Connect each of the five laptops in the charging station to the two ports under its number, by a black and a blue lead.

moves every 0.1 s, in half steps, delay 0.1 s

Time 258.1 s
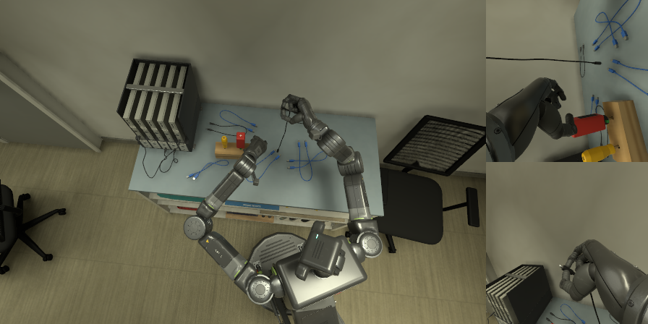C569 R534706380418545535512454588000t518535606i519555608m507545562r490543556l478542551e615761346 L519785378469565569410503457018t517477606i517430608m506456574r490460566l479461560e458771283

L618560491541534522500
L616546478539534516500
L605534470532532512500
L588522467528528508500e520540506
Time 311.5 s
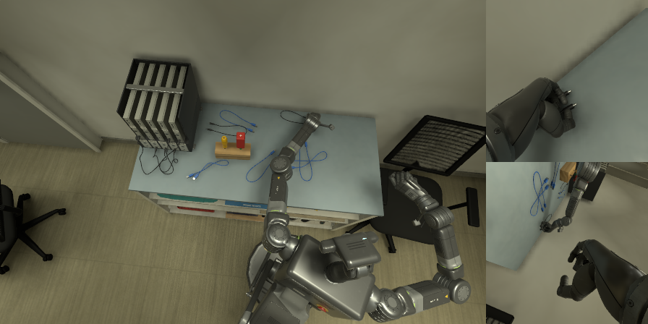C569 R674770338530537588405500532018t517524607i517570607m507544574r490540566l479539559e706786226 L606841435514599497469502405002t518467606i519443606m506457574r490459566l478461559e545788350

Lt500498500i500501501
Lt500497499i500503498m500500499r500500499
Lt501493497i501507496m500500497r500500497l501499498
Lt501489495i502510494
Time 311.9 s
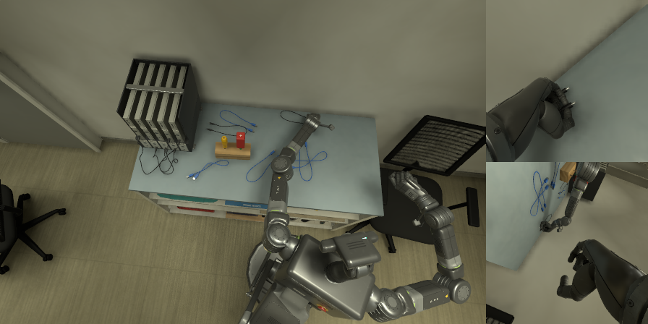C569 R674770339530537588405500532018t517524607i517570607m507544574r490540566l479539559e706786226 L606842435513599496469500405000t517465605i519444607m506457573r490459565l479461559e546788350

L497502496m500500497r500500497l501499497
L497490496t501489496i502510495m500500497r500500497
L499472497m500500497l500500498
L504442497504502497500i502511494m500500497r500500497l500500498
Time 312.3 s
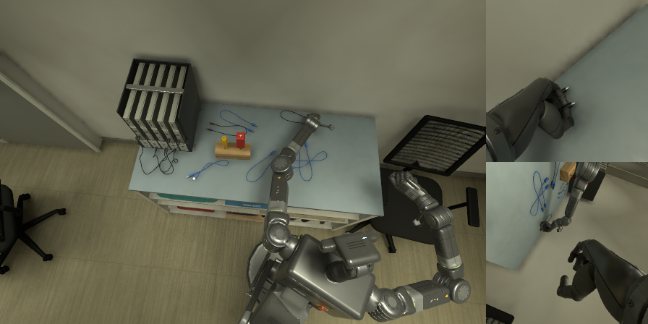C569 R674770339530537588405500532018t517524607i517570607m507544574r490540566l479539559e707786226 L606842435513599496469500405000t517464605i519444607m506457570r490459562l479460556e545788350

L513412498510504494500t502490495m500500497l500500498e472470510
L522390496518510492500e467464512
L533376497524514490500t502492496i499509495m500500497r500499497l500499498
L538370497527516487500t502495498i498506497m500500497l500499498
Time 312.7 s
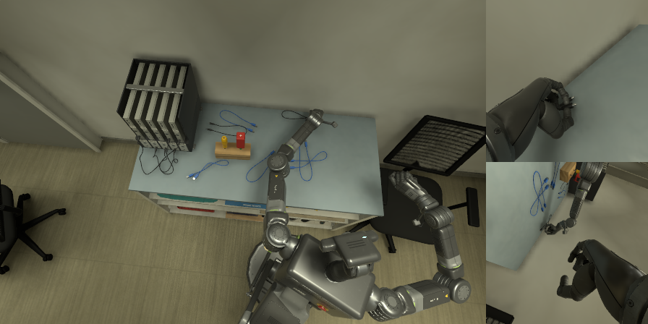C569 R674770339530537588405500532018t517524607i517570607m507544574r490540566l479539559e707786226 L610822435518598505464511407000t517464606i522445607m507456566r490459559l479460553e539782352

L539370498528514486500t502497498i498505497l500499498
L540372497530516486500i500505497m500499498r500499498
L538372497529516488500l500499499
L535370498530516486500r500499499e501462503
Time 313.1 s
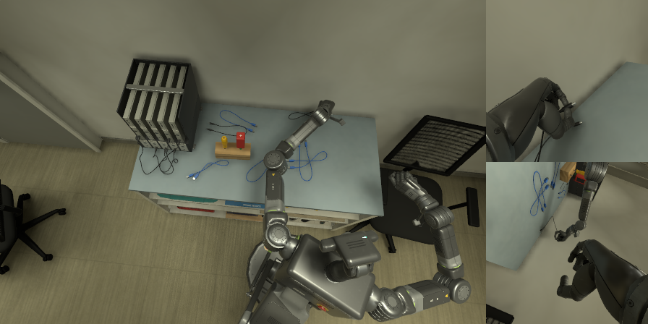C569 R674770339530537588405500532018t517524607i517570607m507544574r490540566l479539559e707786226 L617801436526595519458529414000t518465606i519445607m507456563r490458556l478459551e537776353

L531372496530516486500
L525372495531516485500
L521372495530516486500
L512374495531516485500
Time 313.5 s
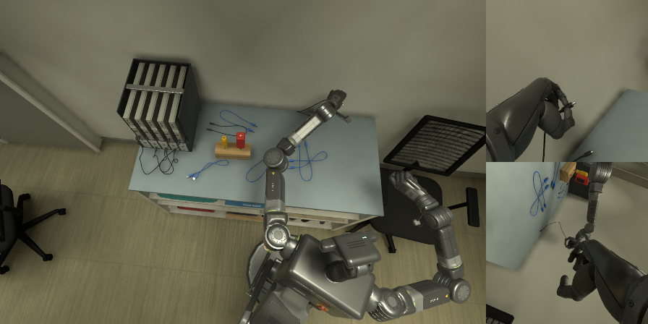C569 R674770339530537588405500532018t517524607i517570607m507544574r490540566l479539559e707786226 L623776436537587534453549427000t518465606i519445607m507455563r490458556l478458551e537769353

L508374493533518486500
L499380493533518486500e491472500
L495380493530516486500
L492388494524512488500
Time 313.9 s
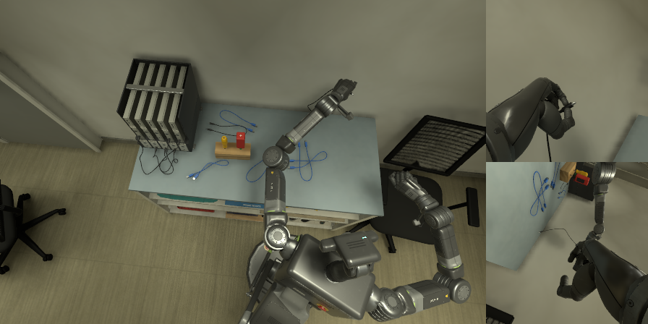C569 R674770339530537588405500532018t517524607i517570607m507544574r490540566l479539559e707786226 L625752436549575546450567444000t518465606i519445607m507455563r490458556l478458551e535764353

L497400494518508492500
L498410495
L499414497505502498500
L499418497
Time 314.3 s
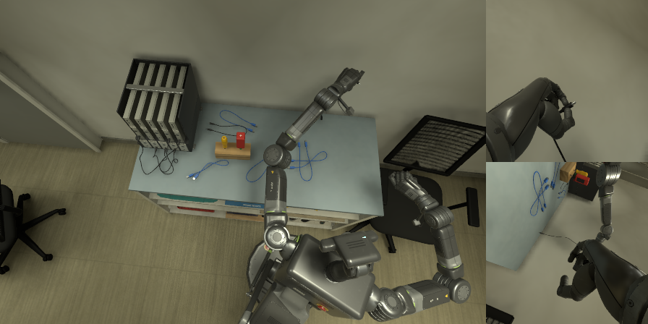C569 R674770339530537588405500532018t517524607i517570607m507544574r490540566l479539559e707786226 L625733435554567551451574454000t519465606i519445607m507455563r490458556l478458551e539756352

L500422496
L504428484
L510438473
L516460457
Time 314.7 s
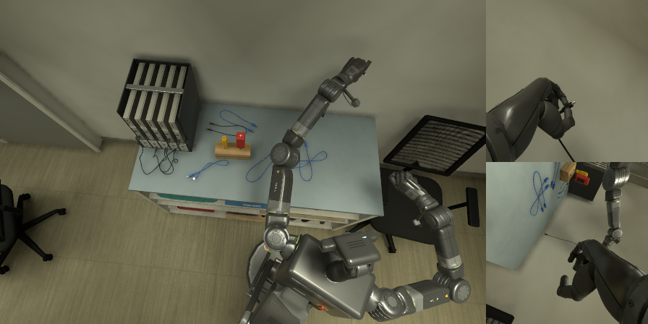C569 R674770339530537588405500532018t517524607i517570607m507544574r490540566l479539559e707786226 L626718433555567551451575455000t519465606i519445607m507455563r490458556l478458551e545747350

L522484446e480494503
L525496441e477508506
R498498499 L524498438t499494498i501506496e479506505
L531498426t500493497i502507495
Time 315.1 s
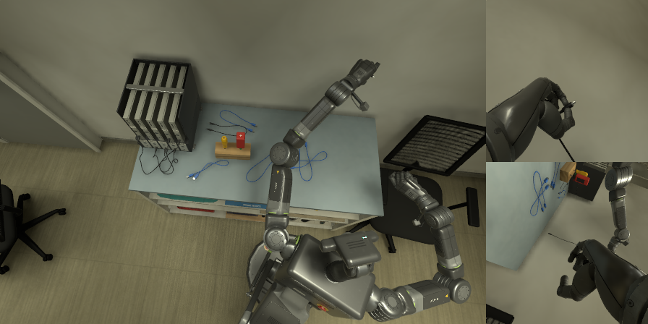C569 R674770339530537588405500532018t517524607i517570607m507544574r490540566l479539559e707786226 L630716425554567551451575455000t519465606i519445607m507455563r490458556l478458551e541747350

L537498413t499494498i501506496r500499500
L547496396t500493497i501507495
L548498389t500492496i501508495
L546498393t501490495i502509494
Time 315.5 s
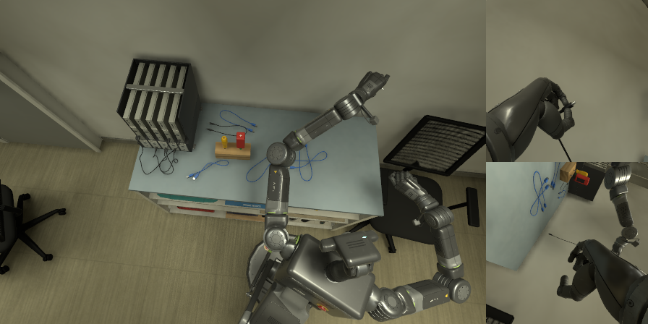C569 R674770339530537588405500532018t517524607i517570607m507544574r490540566l479539559e707786226 L639716405554566551451575455000t518465606i519445607m507455563r490457556l478458551e539748351

R496500500 L543498403t501489495i502510493e518490496
R484506512 L536498420t501489495i502511493e521488495
R467516528 L531498430t501488495i502512493e519486494
R444530549 L523498440
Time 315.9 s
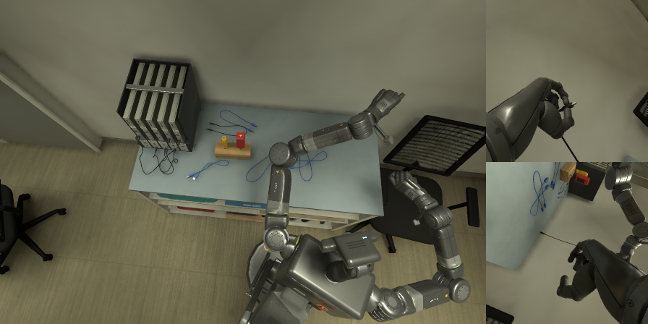C569 R673771340530537588405500532018t517524607i517570607m507544574r490540566l479539559e706787229 L646716390554566551451575455000t517464606i522445607m507455563r490457556l478458551e542747350

R424542566 L521498443t502491496i500510493
R412552575 L519500451t501492497i502509494
R410550579 L514498465t501496499i501506496m500499499r499500499
R407552580 L507496479
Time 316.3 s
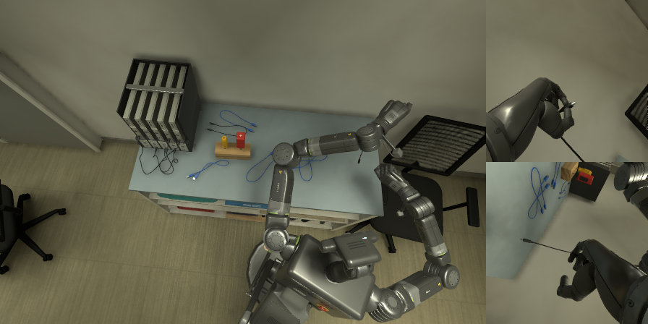C569 R657781355530537588405500532018t517524607i517570607m507544574r490540566l479539559e699792244 L651716380554567551451575455000t518465606i519445608m507455563r490457556l478458551e546745349

R407552580
R409550576
R417544571
R433536557
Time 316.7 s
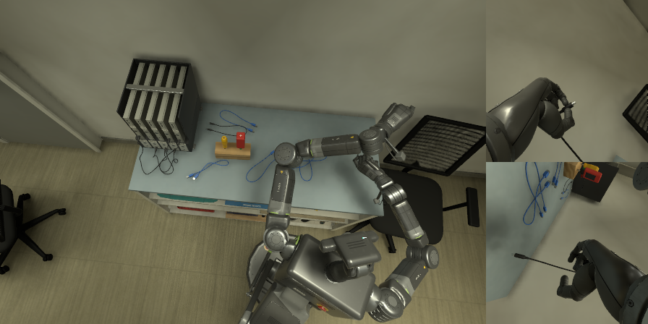C569 R640791370530537588405500532018t517524607i517570607m507544574r490540566l479539559e687798260 L651716379554567551451575455001t518465607i519445608m507455562r489457555l478458551e546745349

R453526541 L499498497
R476512519
hold
R499498497
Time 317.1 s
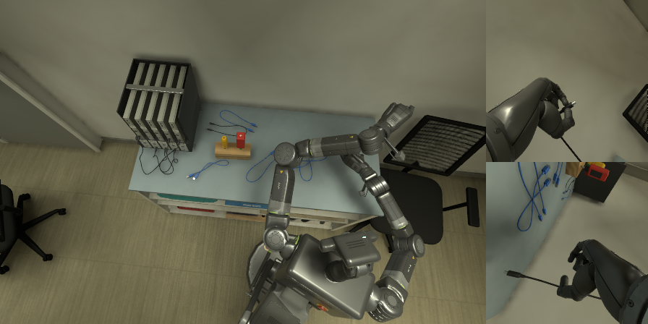C569 R634795376530537588405500533018t517524607i517570607m507544574r490540566l479539559e681800265 L651716379555567551451575455001t518465607i519445608m506455562r489457555l478458551e546745349

hold
hold
hold
hold
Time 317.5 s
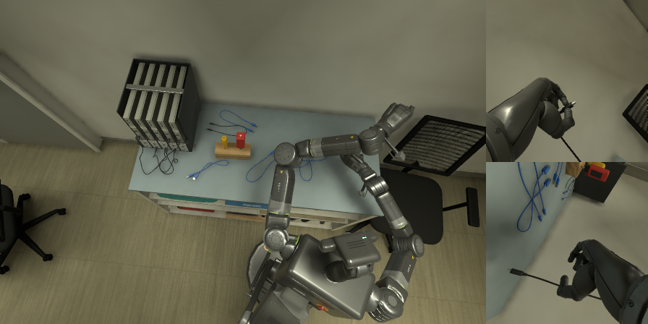C569 R634794376530537588405500532018t517524607i517570607m507544574r490540566l479539559e681800265 L651716379555567551451575455001t518466607i519445608m506455562r489457555l478458551e546745349

L499498497
hold
hold
hold
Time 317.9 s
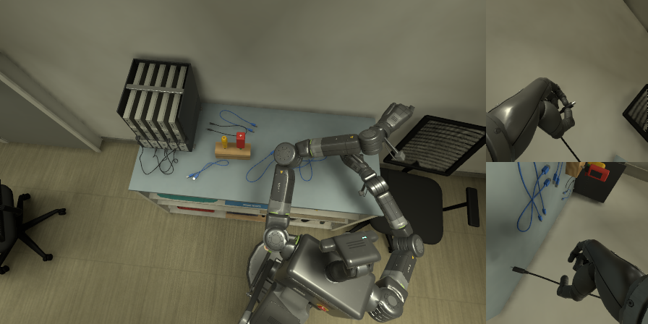C569 R634794376530537588405500532018t517524607i517570607m507544574r490540566l479539559e681800265 L651716379554567551451575455001t518466607i519445608m507455562r489457555l478458551e546745349

hold
hold
hold
hold
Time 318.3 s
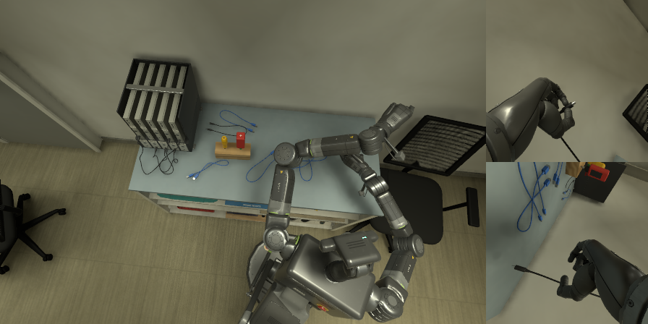C569 R634794376530537588405500532018t517524607i517570607m507544574r490540566l479539559e681800265 L651716379554567551451575455001t518466607i519445607m507455562r489457555l478458551e546745349

hold
hold
hold
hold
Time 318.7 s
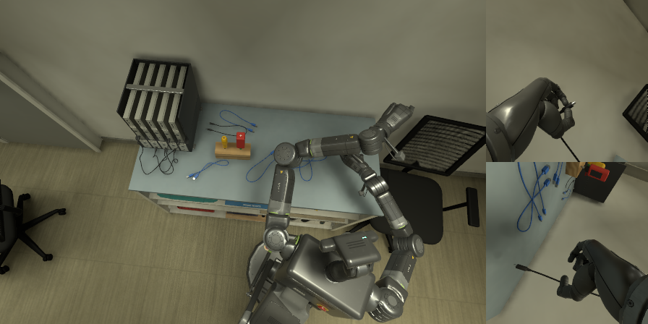C569 R634794376530537588405500532018t517524607i517570607m507544574r490540566l479539559e681800265 L651716379554567551451575455001t518466607i519445607m507455562r489457555l478458551e546745349

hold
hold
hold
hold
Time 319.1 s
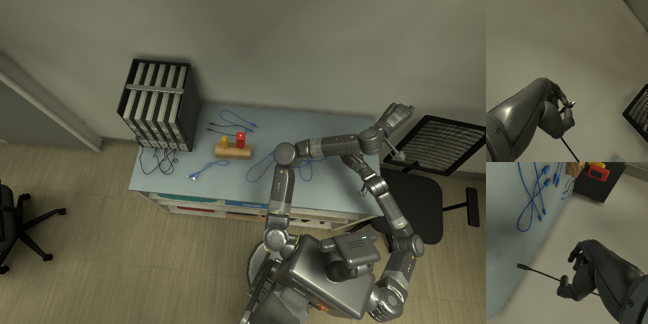C569 R634794376530537588405500532018t517524607i517570607m507544574r490540566l479539559e681800265 L651716379554567551451575455001t518466607i519445607m507455562r489457555l478458551e546745349

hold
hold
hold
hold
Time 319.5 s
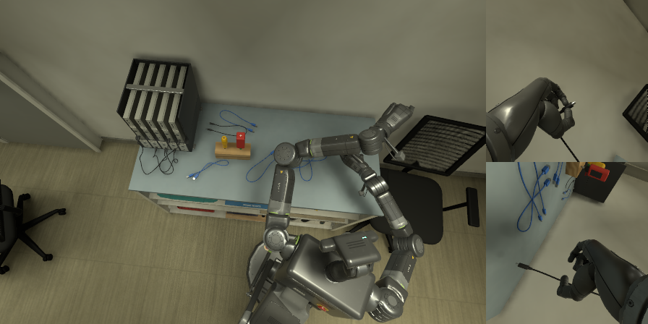C569 R634794376530537588405500532018t517524607i517570607m507544574r490540566l479539559e681800265 L651716379554567551451575455001t518466607i519445607m507455562r489457555l478458551e546745349

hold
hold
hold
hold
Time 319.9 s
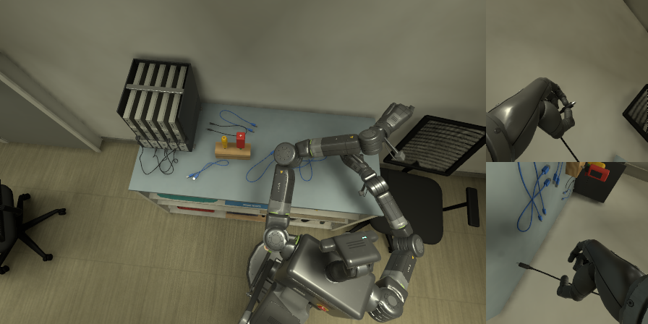C569 R634794376530537588405500532018t517524607i517570607m507544574r490540566l479539559e681800265 L651716379554567551451575455001t518466607i519445607m506455562r489457555l478458551e546745349

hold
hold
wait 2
R508522506500488500500
R518546517501474498500
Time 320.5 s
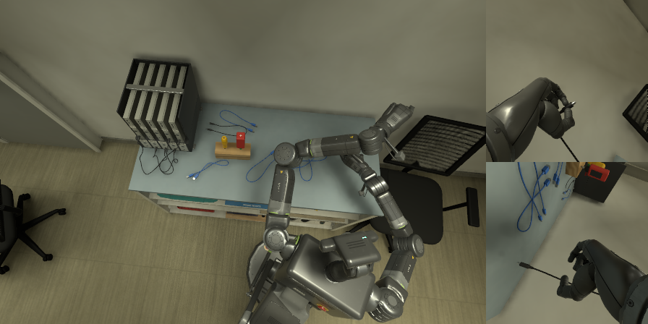C569 R634795376530537588405500532018t517524607i517570607m507544574r490540566l479539559e682800265 L651716379555567551451575455001t518466607i519445607m507455562r489457555l478458551e546745349

R531566523498466499500e515498490 L499498497t499494497m500500501
R532568526500464500500e496514498
R528568524500464500500e477530508
R525560525501466498500
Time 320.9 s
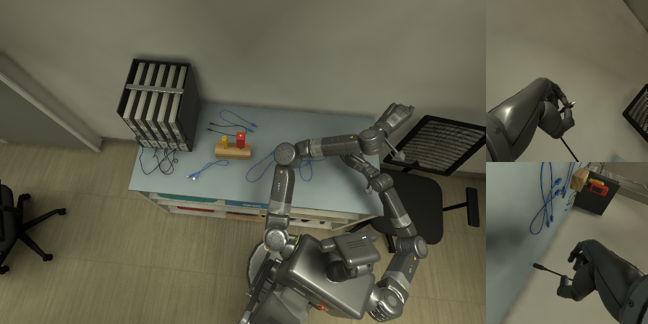C569 R639809381508538592400501508018t517524607i517570607m507544574r490540566l479539559e682801264 L651716379554567551451575455001t517465607i519445607m506455563r489457555l478458551e546746349

R520548518501470498500
R509528509
R502506501502492501500
hold
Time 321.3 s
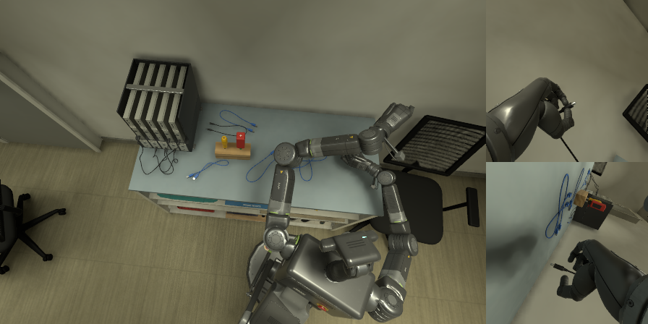C569 R641816384496537593400501495018t517524607i517570607m507544574r490540566l479539559e678804267 L650716379554567551451575455001t517465607i519445607m506455563r489457555l478458551e546745349

hold
hold
R492496516504500493500
R488494532508500486500
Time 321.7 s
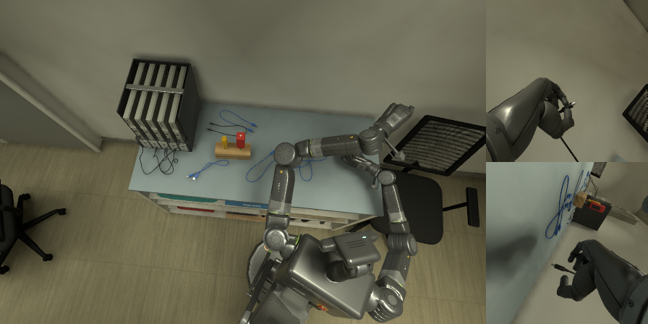C569 R641816384495537593400501495018t517524607i517570607m507544574r490540566l479539559e677804267 L650716379555567551451575455001t517465607i519445608m506455563r489457555l478458551e546746349

R484492539510500485500
R488494532509500487500
R491494520506500492500
R497496510
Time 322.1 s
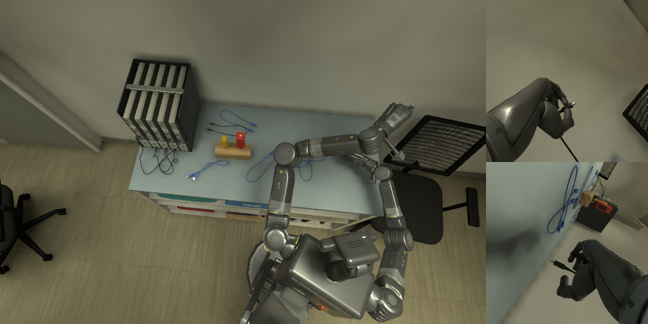C569 R638815392498532595401511495018t517524607i517570607m507544574r490540566l479539559e672802273 L650716379554567551451575455001t517465607i519445608m506455563r489457555l478458551e546746349

hold
hold
hold
hold
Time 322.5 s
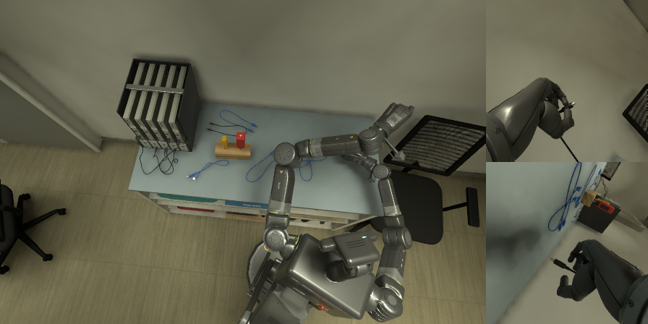C569 R638815392498531595401511495018t517524607i517570607m507544574r490540566l479539559e672802273 L650716379555567551451575455001t517465607i519445608m506455563r489457555l478458551e546745349

hold
Rt500505499i500495500
hold
Rt500505500i500495500
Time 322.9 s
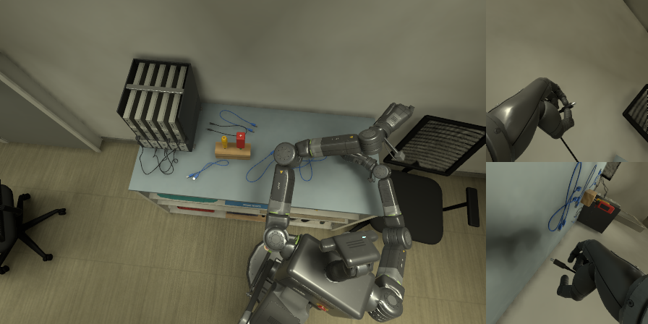C569 R638815392498531595401511495013t517527606i517567608m507544574r490540566l479539559e672802273 L650716379555567551451575455001t517465607i519445608m506455563r489457555l478458551e546745349

Ri500495500
Ri500495500
Rt500501500i500495500
Rt500502500i500495500
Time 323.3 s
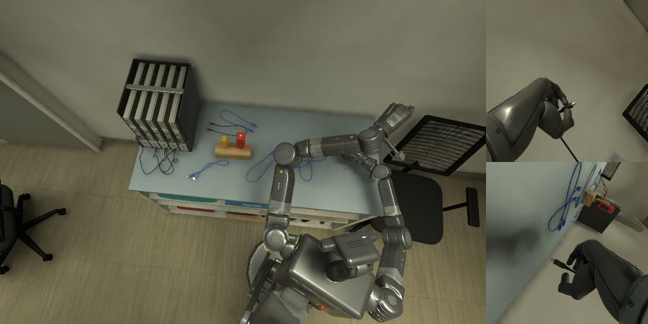C569 R638815392498531595401511495008t517530607i518561608m507544574r490540566l479539559e672802273 L650716379555567551451575455001t517465607i519445608m506455563r489457555l478458551e546746349

Rt500503500i500495500
Rt500504500i500495500
Rt501504500i501495500
Rt501504500i501495500
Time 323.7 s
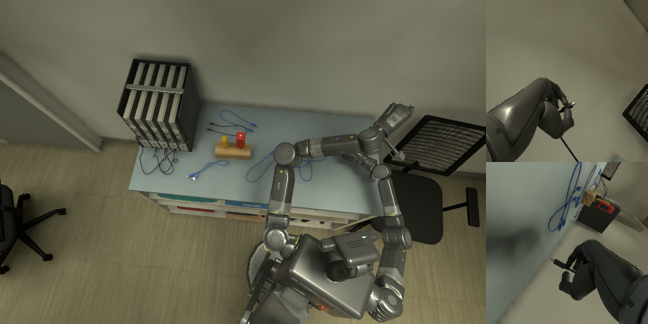C569 R638815392498531595401511495000t518534607i519555608m507544574r490540566l479539559e672802273 L650716379555567551451575455001t517465607i519445608m506455563r489457555l478458551e546745349

Rt500503500i500495500
Rt500503500i500497500
Rt500503500i501495499
Rt500504499
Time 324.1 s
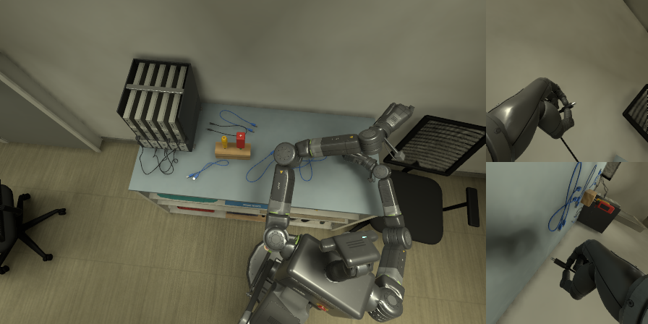C569 R638815392498531595401511495000t518538607i520550608m507544574r490540566l479539559e672802273 L650716379555567551451575455001t517465607i519445608m506455563r489457555l478458551e546746349

Rt500505499
Rt500505500i500498499
Rt500505499 Lt501494498
Rt500506499
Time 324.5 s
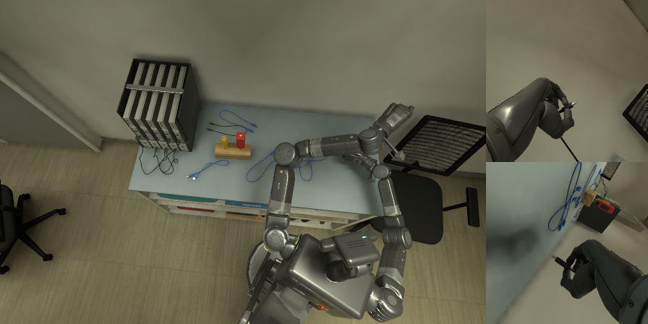C569 R638815392498531595401511495000t517539608i519550608m507544574r490540566l479539559e672802273 L650716379555567551451575455001t517465607i519445608m506455563r489457555l478458551e546745349

Rt500506498
hold
Rt501507498
Rt501504497i501496497
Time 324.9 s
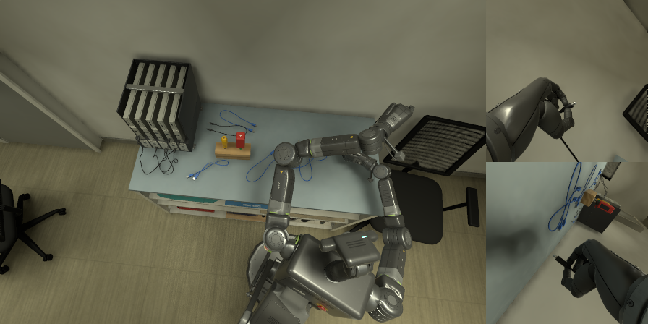C569 R638815392498531595401511495000t517541608i519551609m507544574r490540566l479539559e672802273 L650716379555567551451575455001t517465607i519445608m506455563r489457555l478458551e546745349

Rt502509494i502492494m500500498r500500498l500500498
Rt503513491i503488491m500500497r500500497
Ri503488491m500500497l501500497
Rm500500497r500500497
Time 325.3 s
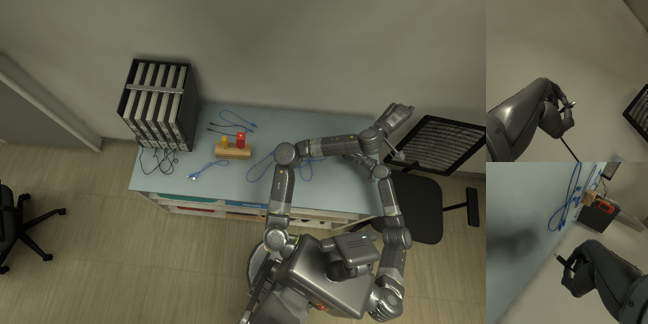C569 R638815392498531595401511495000t517541607i519551608m507544571r490540563l479539557e672802273 L650716379555567551451575455001t517465607i519445607m506455563r489457555l478458551e546745349

Rm500500497r500500497l501501498
Rm500500497l500500498
Rm500500497r500500497l500500498
Rm500500497l500500498
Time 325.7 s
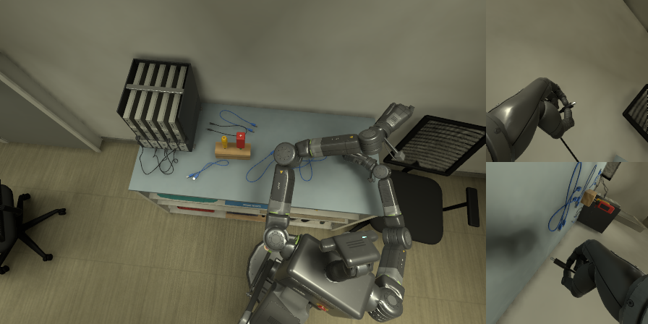C569 R638815392498531595401511495000t517541607i519551608m507544567r490540560l479539554e672802273 L650716379555567551451575455001t518465607i519445607m506455563r489457555l478458551e546745349

Rm500500497r500501497l500501498
Rm500500497l500501498
Rm500500497
Rm500501498r499501499l500501499
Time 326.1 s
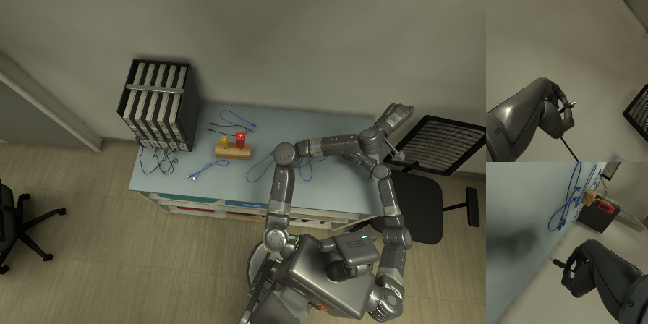C569 R638815392498531595401511495000t517541607i519551608m507544564r490541557l479541552e672802273 L650716379555567551451575455001t518465607i519445607m506455563r489457555l478458551e546746349

Rr499501499l500501499
Rt501507496i501495496m500501497r500501498l500501498
Rt501502498i501499499m500501498r500501498
Rm500499502r500501501l501500501
Rm499498505r500500503l501499503
Rm499499505r500499504l501499504
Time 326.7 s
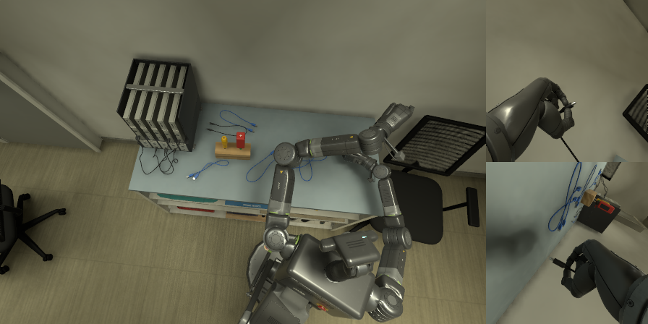C569 R638815392498531595401511495000t517541607i520552608m507545563r490542556l479542551e672802273 L650716379555567551451575455001t518466607i519445607m506455563r489457555l478458551e546746349

Rm500500504
Rt501504497i501495497r500500502l500499502
Rt501509495i501491494m500500501
Rt502513492i502488491m500500498r500501499l500500499
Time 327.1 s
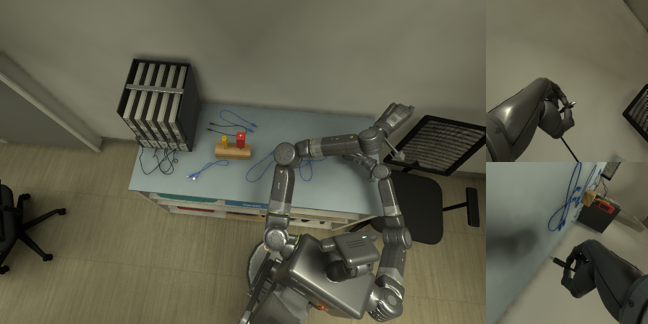C569 R638815392498531595401511495000t517541606i521551608m507544568r490541560l479540555e672802273 L650716379555567551451575455001t518466607i519445607m506455563r489457555l478458551e546746349

Ri501488492m500500497r500501497l500501498
hold
Rt503513493m500500497r499501497l500501498
Rm500501498l500501498
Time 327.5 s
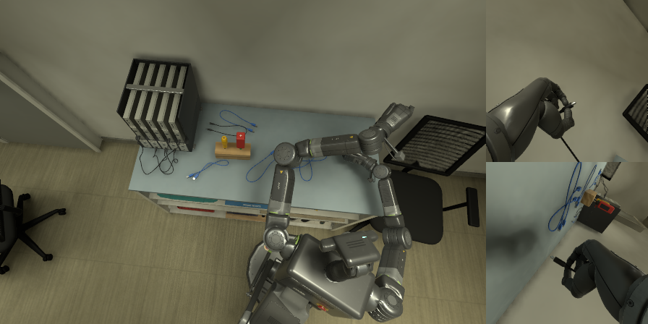C569 R638815392498531595401511495000t517541606i520551607m507544565r490543557l478541553e672802273 L650716379555567551451575455001t518466607i519445607m506455563r489457555l478458551e546746349

hold
hold
hold
Rt502509494i501492495m500500498r500501498l500501499
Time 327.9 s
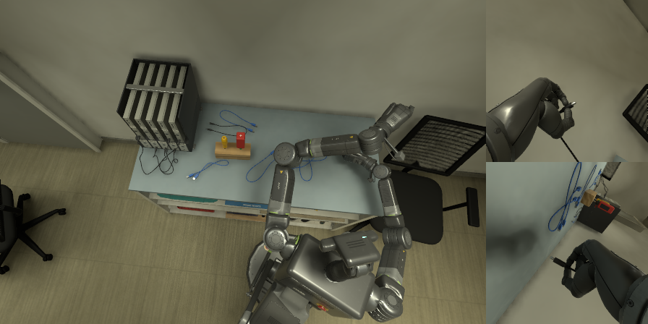C569 R638815392498531595401511495000t516542606i519551608m507545563r490543556l478542551e672802273 L650716379555567551451575455001t518466607i519445607m506455563r489457555l478458551e546745349

Rt502504497i501497498m500501497l500501498
Rt501502498i500499499m500500499r500500499l501500500
Rt501501498i499500499m500499502r500499502l500499501
Rt500497500i499503500m500499505r500498504l501498502
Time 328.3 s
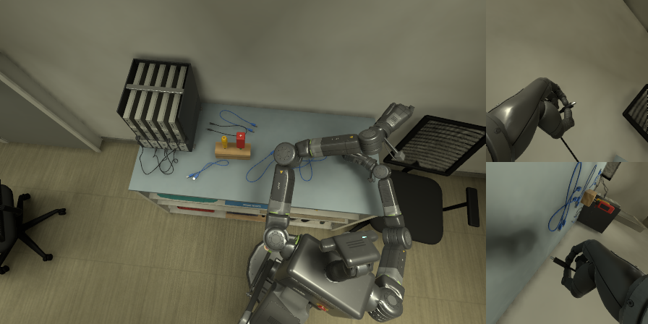C569 R638815392498531595401511495000t517541606i520552608m507545562r490543555l478542550e672802273 L650716379555567551451575455001t518466607i519445607m506455563r489457555l478458551e546746349

Rt500488501i499512501m500498508l501498505
Rt499482501i498519501m500500508r500497507l501497506
Rt500484501i498516500m500500506r500499507l501498506
Rt500491501i498509499m500500505
